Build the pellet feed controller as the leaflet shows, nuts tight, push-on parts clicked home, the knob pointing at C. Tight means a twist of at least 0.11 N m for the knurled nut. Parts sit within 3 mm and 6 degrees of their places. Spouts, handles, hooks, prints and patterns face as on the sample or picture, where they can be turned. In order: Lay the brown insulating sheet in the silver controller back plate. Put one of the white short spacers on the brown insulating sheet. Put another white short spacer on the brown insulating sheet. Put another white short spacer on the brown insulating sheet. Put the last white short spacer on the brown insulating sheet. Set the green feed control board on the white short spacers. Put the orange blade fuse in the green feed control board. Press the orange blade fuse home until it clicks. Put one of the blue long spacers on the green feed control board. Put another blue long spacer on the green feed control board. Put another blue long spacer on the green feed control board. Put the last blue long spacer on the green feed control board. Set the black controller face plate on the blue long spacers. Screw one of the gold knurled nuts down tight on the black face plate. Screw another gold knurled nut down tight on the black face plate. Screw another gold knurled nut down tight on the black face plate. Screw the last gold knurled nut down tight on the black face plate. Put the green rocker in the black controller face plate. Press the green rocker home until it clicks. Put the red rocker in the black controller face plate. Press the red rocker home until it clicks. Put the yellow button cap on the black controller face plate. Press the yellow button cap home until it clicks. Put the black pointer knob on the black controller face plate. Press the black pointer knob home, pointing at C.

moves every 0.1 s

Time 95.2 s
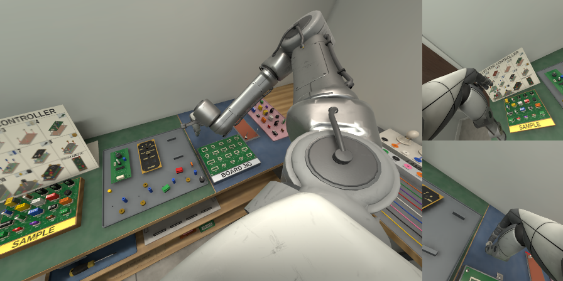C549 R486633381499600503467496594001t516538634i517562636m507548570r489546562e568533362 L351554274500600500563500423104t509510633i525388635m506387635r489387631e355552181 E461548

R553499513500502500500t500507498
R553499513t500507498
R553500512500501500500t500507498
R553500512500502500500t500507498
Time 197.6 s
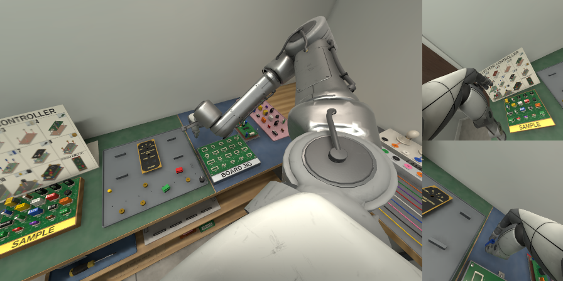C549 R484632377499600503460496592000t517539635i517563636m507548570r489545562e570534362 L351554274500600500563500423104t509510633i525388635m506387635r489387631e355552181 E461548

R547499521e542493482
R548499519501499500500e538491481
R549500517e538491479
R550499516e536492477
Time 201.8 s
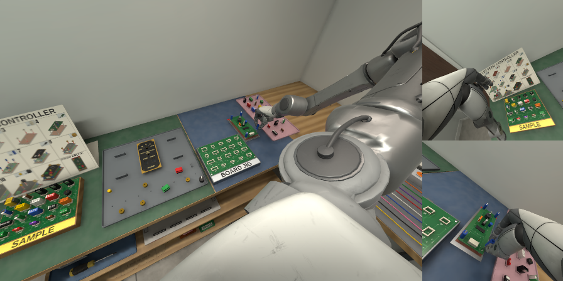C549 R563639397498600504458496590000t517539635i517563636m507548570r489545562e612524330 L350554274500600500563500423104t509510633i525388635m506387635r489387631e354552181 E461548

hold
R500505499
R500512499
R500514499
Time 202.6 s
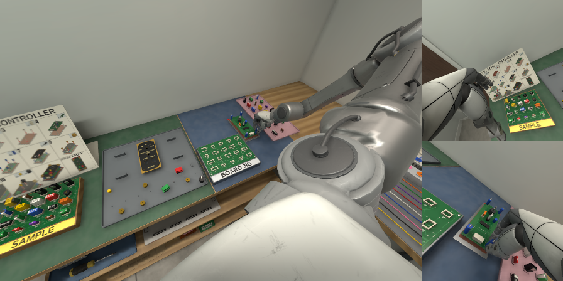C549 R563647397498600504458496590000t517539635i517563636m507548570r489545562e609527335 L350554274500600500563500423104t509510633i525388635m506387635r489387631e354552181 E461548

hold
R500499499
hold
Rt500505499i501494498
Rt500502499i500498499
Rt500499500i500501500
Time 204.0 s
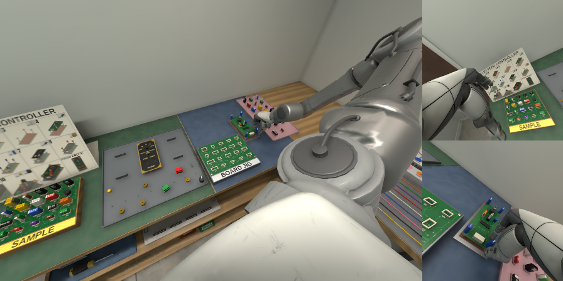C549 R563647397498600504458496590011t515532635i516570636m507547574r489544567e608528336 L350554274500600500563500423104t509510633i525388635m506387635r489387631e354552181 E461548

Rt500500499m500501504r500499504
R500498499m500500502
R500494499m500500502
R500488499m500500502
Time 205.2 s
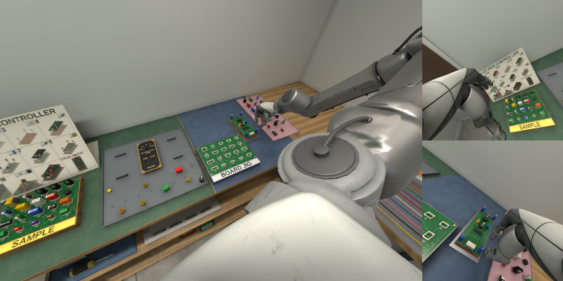C549 R563634397498600503458496591010t515532634i517569636m506547580r489543571e614522326 L350554275500600500563500423104t509510633i525388635m506387635r489387631e354552181 E461548

hold
R500499499t499496501i500506501m500500504
Rt497483503i500520503m499503522
Rt495469501i502532501m499526545
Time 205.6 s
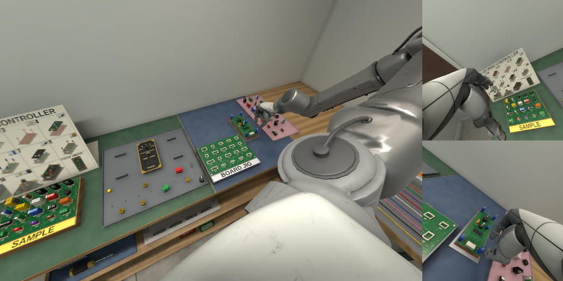C549 R563634397498600504458496590018t515527635i517576637m506547586r489543571e614522326 L350554274500600500563500423104t509510633i525388635m506387635r489387631e354552181 E461548

Rt494464498i506534498m499550548
Rt496473496i506524496m501561532
Ri507513497m501537511
Ri504505499m502522502
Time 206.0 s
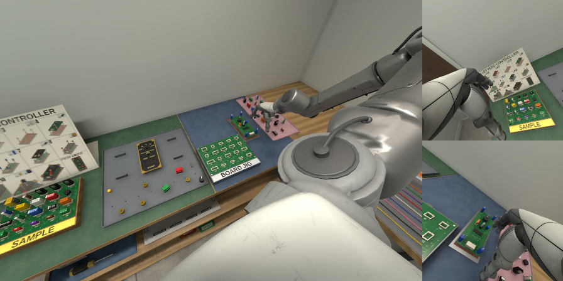C549 R563634397498600504458496590100t509491633i523611635m506605635r489543571e614522326 L350554274500600500563500423104t509510633i525388635m506387635r489387631e354552181 E461548

Rm501508500
hold
hold
R487499495500495500500t501506501i500497501m500497500
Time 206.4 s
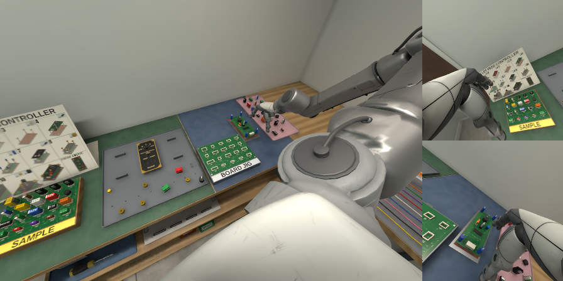C549 R563634397498600504458496590104t509490633i526613635m507613635r489543571e614522326 L350554274500600500563500423104t509510633i525388635m506387635r489387631e354552181 E461548

R472499491500491500500t501510501i500493501m500494500
R459499488500487500500t502512501i500490500m500491500
R452499486500485500500t502510501i500490500m500489500
R449499485500484500500t501505500i500492499m500490500
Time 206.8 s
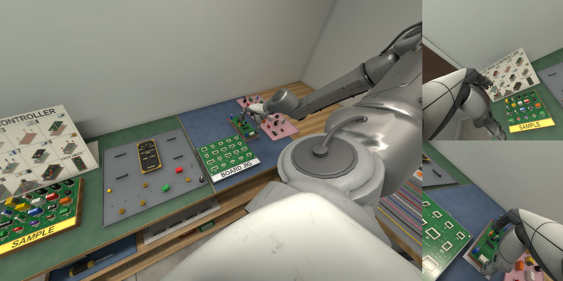C549 R547634393498600503442496582085t511502634i525602636m507604635r489543571e612524331 L350554275500600500563500423104t509510633i525388635m506387635r489387631e354552181 E461548

R450499484500484500500t501503500i500497500m500495500
R450498485500483500500i500501500m500499500
R449498485500483500500t500507500i500498500m500498500r500500499
R449499485500484500500t500501500i500498500m500499500r500500501e479509523
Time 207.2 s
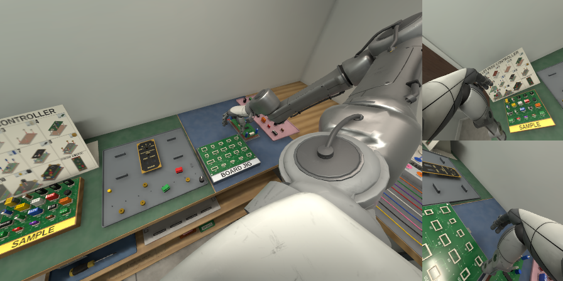C549 R525634387498600502424497565077t511506634i525599636m507598635r489543571e605527339 L350554274500600500563500423104t509510633i525388635m506387635r489387631e354552181 E461548

R450499485500484500500t500503500i500498500m500498500r500501500
R450498485500484500500t500497500i500499500r500500501
R450498485500484500500
R450499485500484500500
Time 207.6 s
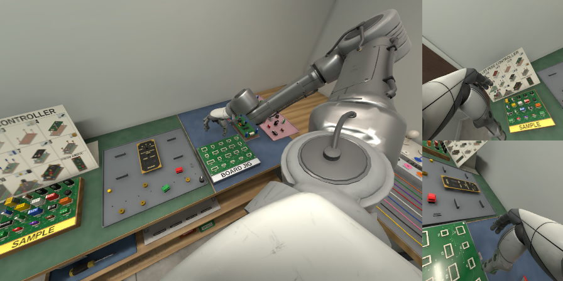C549 R503634380498600501411498545074t511506634i525597635m507597635r489543571e593530349 L351554274500600500563500423104t509510633i525388635m506387635r489387631e354552181 E461548

R450498486500484500500
R450498486500484500500
R450499485500484500500
R450499485500484500500
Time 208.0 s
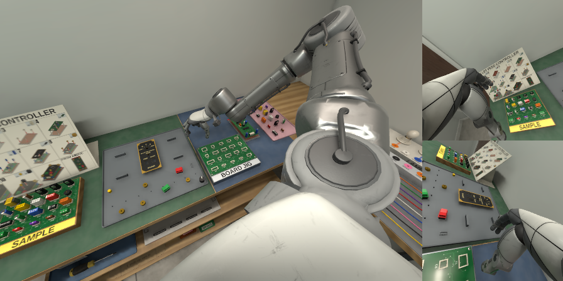C549 R482634375498600500402498522075t511506634i525597635m507597635r489543571e575529359 L351554274500600500563500423104t509510633i525388635m506387635r489387631e355552181 E461548

R450498485500484501500
R450498485500483501500
R451499485500484500500
R450499486501484500500
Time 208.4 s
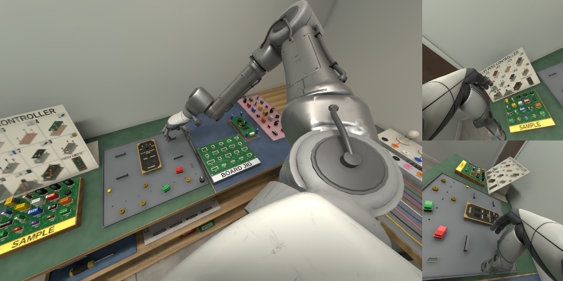C549 R460634368498600500400498497075t511506634i525596635m507597635r489543571e552528365 L351554274500600500563500423104t509510633i525388635m506387635r489387631e355552181 E461548

R450499485501484500500
R450498485500484500500
R452499486500484500500e443502496
R455500487500485501500e448507494
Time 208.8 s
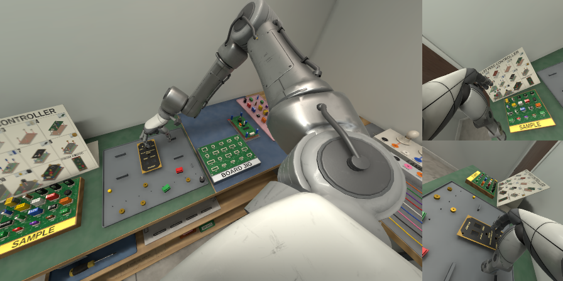C549 R438634363499600500404499473075t511506634i525596635m507597635r489543571e528526364 L351554274500600500563500423104t509510633i525388635m506387635r489387631e355552181 E461548

R461502488500487501500e455510493
R472507491500491500500e467515495
R483512494500495500500e477517497
R493509498500498501500
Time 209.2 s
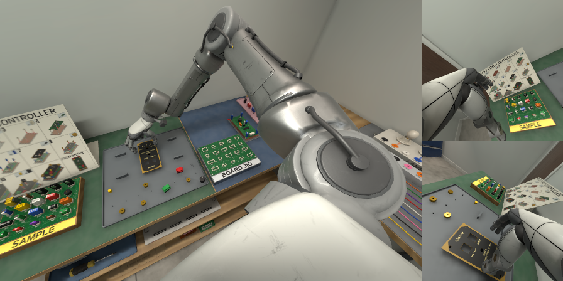C549 R425637359500600499409499459075t511506634i525596635m507597635r489543571e513531362 L351554274500600500563500423104t509510633i525388635m506387635r489387631e355552181 E461548

hold
R502500500
R502499499
hold
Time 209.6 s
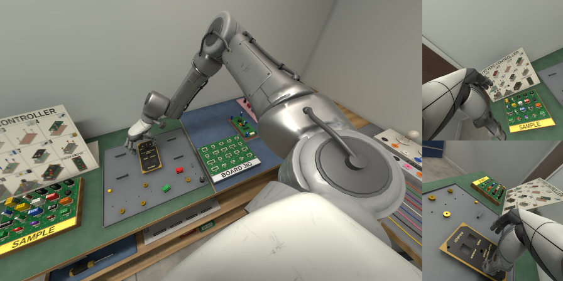C549 R424638359499600499409499459075t511506634i525596635m507597635r489543571e513532362 L351554274500600500563500423104t509510633i525388635m506387635r489387631e355552180 E461548

hold
R502499500
R502499501
hold
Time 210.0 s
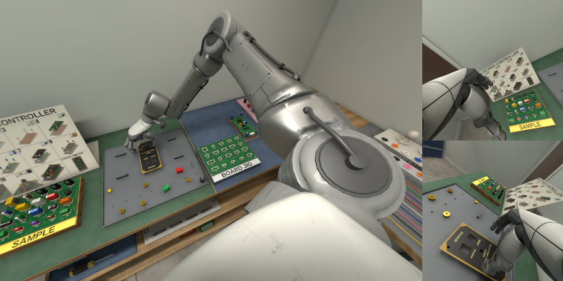C549 R424638359499600499409499459075t511506634i525596635m507597635r489543571e513532362 L351554274500600500563500423104t509510633i525388635m506387635r489387631e355552180 E461548

R502499500
hold
hold
R502510499
R502521499500499500500
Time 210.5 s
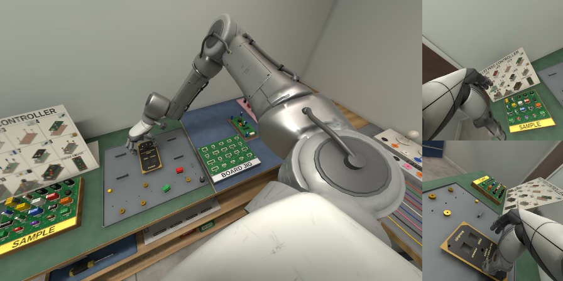C549 R425641359499600499409499459075t511506634i525596635m507597635r489543571e513533363 L351554274500600500563500423104t509510633i525388635m506387635r489387631e355552181 E461548

R502523500
R502519501
R502515499
R502510499
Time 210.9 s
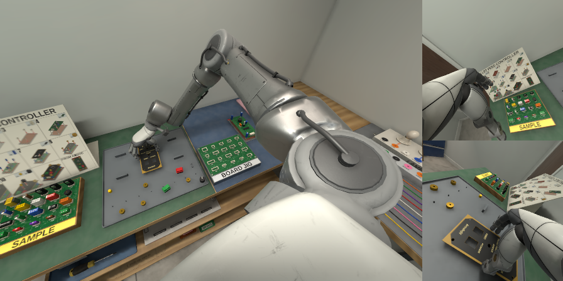C549 R425649359499600499409499458075t511506634i525596635m507597635r489543571e512541363 L351554274500600500563500423104t509510633i525388635m506387635r489387631e355552180 E461548

R502505499
hold
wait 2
Rt501503500i500497500m500497500
Rt501505500i500495500m500495500
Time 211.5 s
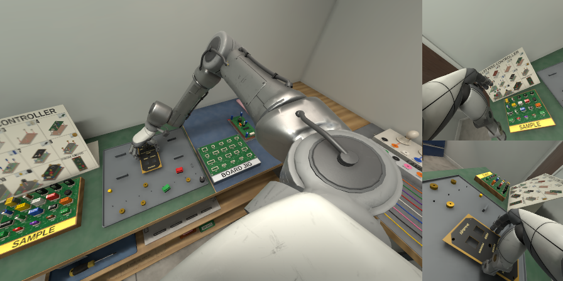C549 R425650359499600499409499458075t511505634i525596635m507596635r489543571e512542363 L351554274500600500563500423104t509510633i525388635m506387635r489387631e355552181 E461548

hold
Rt501505500i500495500m500495500
Rt501505500i500495500m500495500
Rt501505500i500495500m500500501
Rt500501500i500499500
Rt500509500i500496500m500496500r500500499
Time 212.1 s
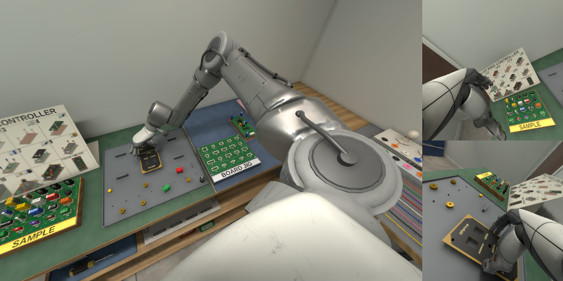C549 R425649359498600499409498458068t512508634i525591635m507594635r489543571e512542363 L351554274500600500563500423104t509510633i525388635m506387635r489387631e355552181 E461548

Rt501517499i500492500m500492499r500500497
Rt501524498i499488499m500488498
Rt501524498r500500497
Rt501524498r500500497
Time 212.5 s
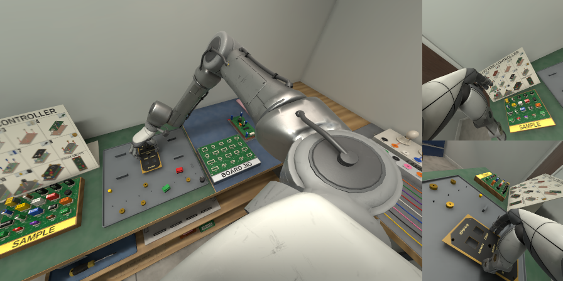C549 R425649359498600499409498458068t512509634i526591635m507594635r489543568e512542363 L351554274500600500563500423104t509510633i525388635m506387635r489387631e355552181 E461548

Rt501524497r500500497
Rt501524497r500500497
Rt501524497r500501497
R502499500t501524497r500501497
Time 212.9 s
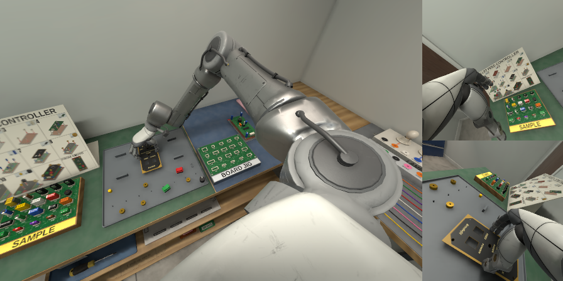C549 R425649359499600499409498458068t512509634i526591635m507594635r489543565e512542363 L351554274500600500563500423104t509510633i525388635m506387635r489387631e355552181 E461548

R502493500t501524497r500501497
R502484500t501524497
R502475500t501524497r500501498
R509469503t501524497
